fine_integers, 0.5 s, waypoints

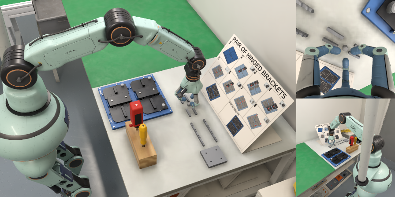R 629 -97 826, 0 0 -100, -4 100 0, 28, tips 0 -22 133, 19 11 132, -19 11 132. Base. Camera 117 -953 1927, 23 63 -74, 94 -35 -1
62851,-9683,82648,646,-31394,-25,2808,0,-2232,13281,1900,1108,13231,-1884,1097,13235,0,0,0

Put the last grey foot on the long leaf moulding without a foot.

62794,-9804,80964,502,-31408,-21,2804,0,-2307,13274,1962,1166,13257,-1929,1109,13257,-20,-2,-1
